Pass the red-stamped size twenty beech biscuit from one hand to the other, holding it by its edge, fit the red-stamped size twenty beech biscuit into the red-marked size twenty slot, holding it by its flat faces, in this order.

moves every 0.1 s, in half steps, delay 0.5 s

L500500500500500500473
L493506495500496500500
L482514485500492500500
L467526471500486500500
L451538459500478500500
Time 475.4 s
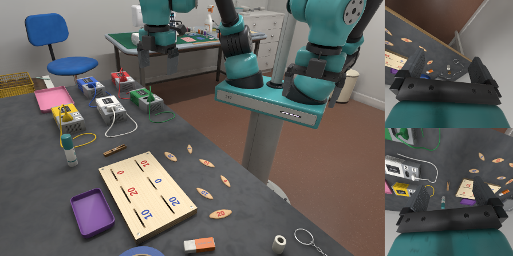C532 R475565434500600499585500447094 L571565387500600501585500448094

L437546451500474500500
L432550447498472501500
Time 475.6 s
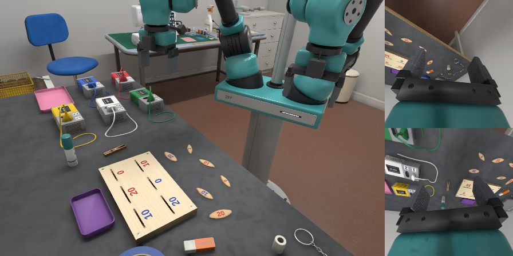C532 R475565434500600499585500448094 L570565386500600501586500449082

L431552445498470501500
L433550444500470500500
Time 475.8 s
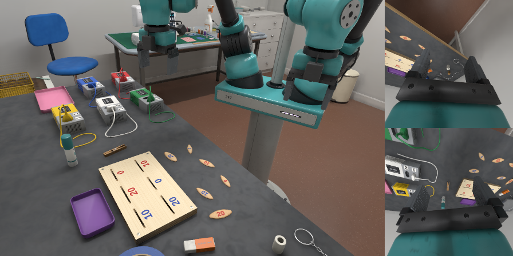C532 R475565434500600499585500448094 L567568383500600501588500453067

L432552443500470500500
L432552443498470501500
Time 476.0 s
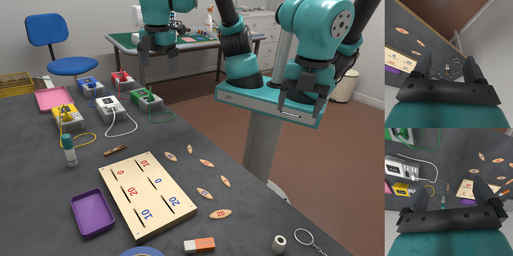C532 R475565434500600499585500448094 L560572378501600501592500462067

L433550444498470501500
L431552445498470501500
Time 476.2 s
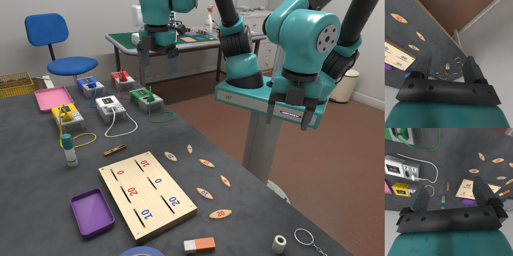C532 R475565434500600499585500448094 L553578373500600501596500472067

L434552446498470501500
L431556445498470501500
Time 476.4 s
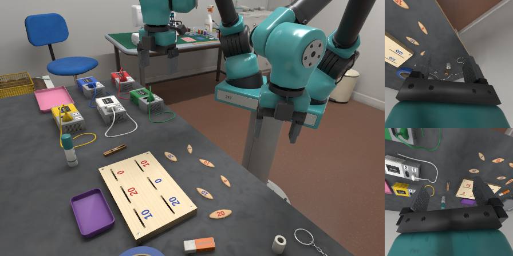C532 R475565434500600499585500448094 L545584366501600501599500484067

L439558452498472501500
L451566459500472500500
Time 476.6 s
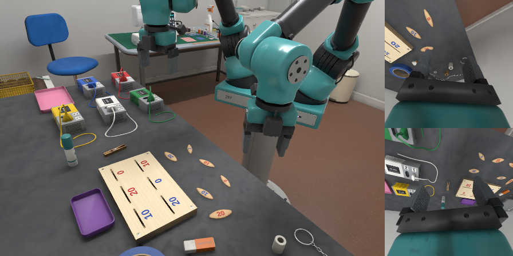C532 R475565434500600499585500448094 L538589360500600501600500495067

L469560474500476500500
L487550489498484501500
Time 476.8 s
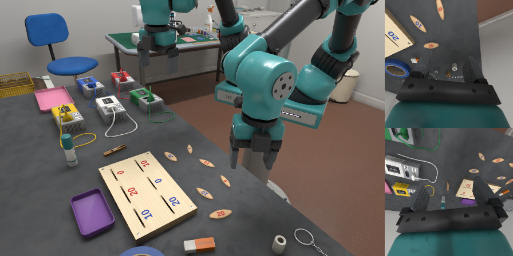C532 R475565434500600499585500448094 L530595354500600501600500507067

L498532497498492501500
L502516499
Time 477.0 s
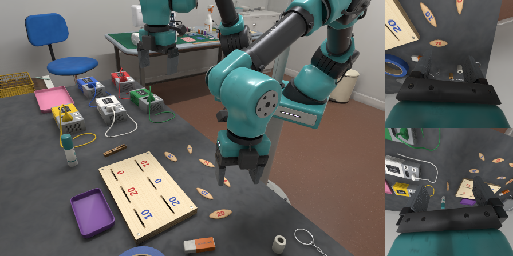C532 R475565434500600499585500447094 L524601349500600500599500517067

L500506500
hold
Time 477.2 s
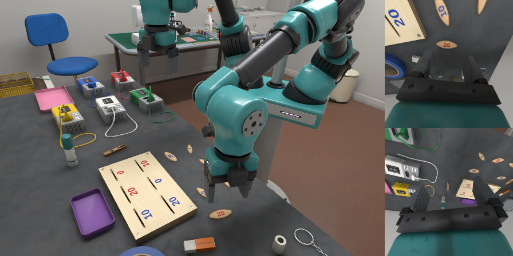C532 R475565434500600499585500448094 L520609346501600501596499527067

hold
L500500500500498500500
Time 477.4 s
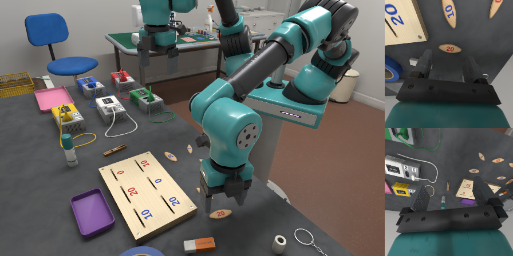C532 R475565434500600499585500448094 L520612346500600500595500530067

hold
hold
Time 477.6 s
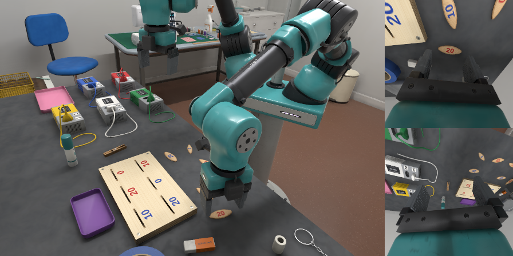C532 R475565434500600499585500448094 L520613345500600500595500530067

L501510502
L503526505
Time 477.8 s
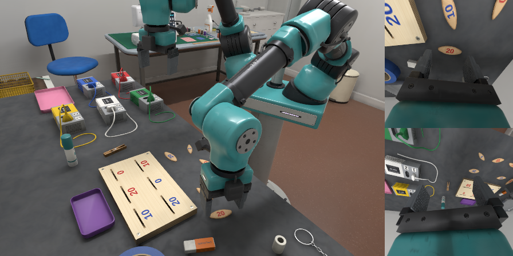C532 R475565434500600499585500448094 L520613346500600500595500530067

L503536505
L501532502
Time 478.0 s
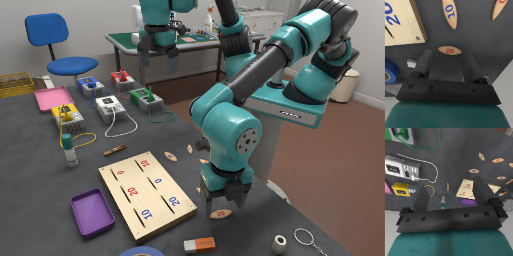C532 R475565434500600499585500448094 L520613346500600500595500531067

L500524500
L500516500
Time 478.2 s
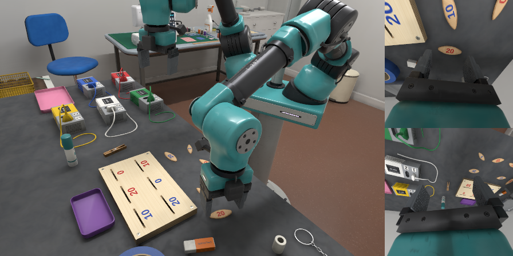C532 R475565434500600499585500448094 L520614346500600500595500531067

hold
hold
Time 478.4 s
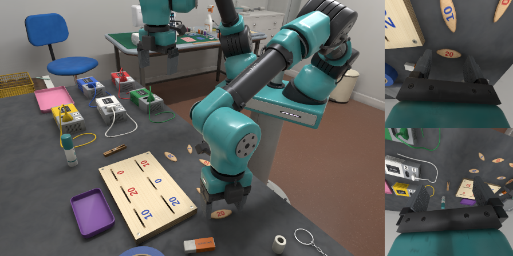C532 R475565434500600499585500448094 L520618346500600500595500531067

L500502500500500500460
L500502500498500501460
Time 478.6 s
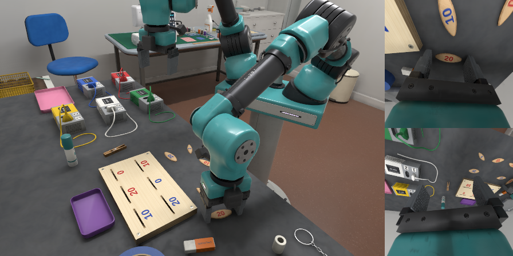C532 R475565434500600499585500448094 L520621346500600500595500531067

L500502500498500501460
L500502500500500500460
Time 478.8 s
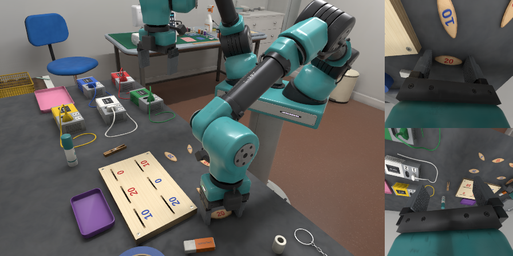C532 R475565434500600499585500448094 L520621346500600500595500531067

L499502498500500500490
L499502498500500500490
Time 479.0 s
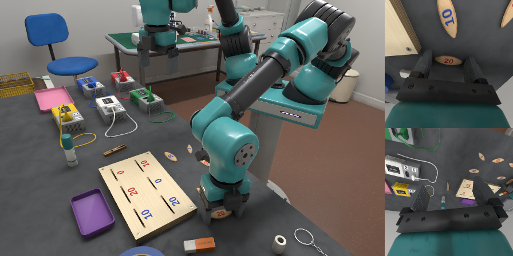C532 R475565434500600499585500448094 L520621346500600500595499531067

L500502500500500500490
hold
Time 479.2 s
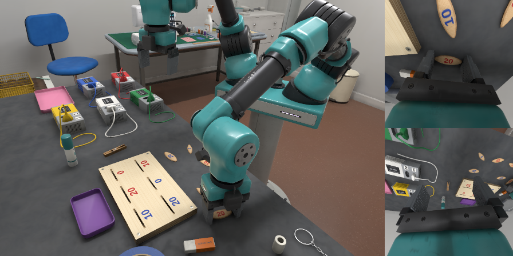C532 R475565434500600499585500448094 L520621346500600500595500531055

hold
hold
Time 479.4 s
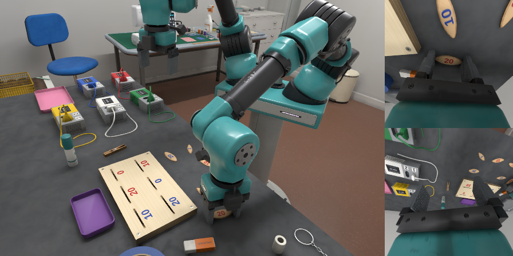C532 R475565434500600499585500447094 L520621346500600500595500531055

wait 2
R501500495499500498460 L500484500
R505502488498500497460 L500464500
R507504484497498495460 L499436503498506504500
R510504478496498493460 L497424506496514505500
R512504470492498491460 L494440510493524509500
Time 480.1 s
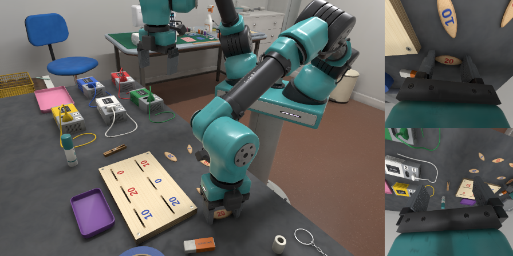C532 R475565434500600499585500448094 L520621346500600500595500531055

R514508461491496489461 L495472512492530510500
R517508458490496487500 L496484514488532512500
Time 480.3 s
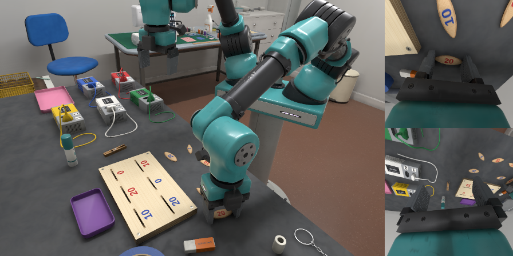C532 R475565433501600499585499448083 L520619346500600500595500531055

R518506455489496485500 L495488515489532513500
R518506452489496485500 L493488516489534513500
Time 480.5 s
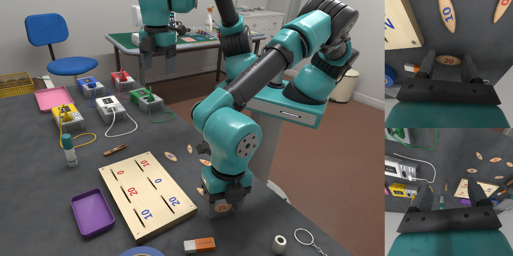C532 R476566431503600497586496448065 L520611347498600499596502528055

R518508452491496484500 L492488514489534513500
R519508454491496484500 L492486514489534513500
